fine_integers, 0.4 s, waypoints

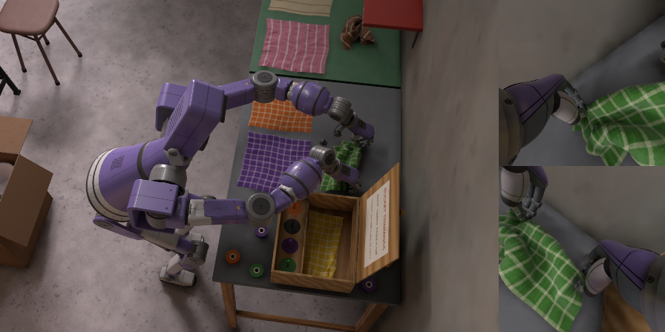R 688 99 815, 0 -1 -100, 100 0 0, 21, tips 14 32 123, 22 63 127, 4 72 125, -14 70 123. L 736 272 818, 0 0 -100, -100 0 0, 0, tips 17 -47 121, 19 -58 125, 4 -54 124, -12 -51 121. Base. Camera 481 -859 2583, -7 49 -87, 99 14 -1
68816,9860,81547,22197,22198,-78,2056,1378,3210,12311,2239,6312,12667,377,7219,12520,-1377,6975,12347,73624,27232,81808,-22145,22230,-46,0,1688,-4683,12074,1882,-5816,12529,435,-5381,12374,-1236,-5136,12113,0,0,0

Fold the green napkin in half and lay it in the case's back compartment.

68686,9788,82378,22305,22163,34,5399,1520,1164,12429,2116,8116,12534,415,8189,12556,-1269,8164,12134,75180,27497,81742,-22142,22226,-63,0,1935,-6939,10835,1950,-3772,11653,474,-4735,12047,-1237,-5177,12115,0,22,1
